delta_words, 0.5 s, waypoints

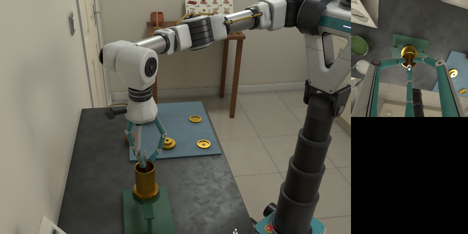R -84 605 734, 0 100 0, 17 0 99, 23, tips 0 -18 199, 16 9 200, -15 9 199. Base. Camera 831, 0 53 85, 100 0 0

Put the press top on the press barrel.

R right 7 up 66 away 39 ccw 9 open 24t500485500i512507500m487507500 B500500500
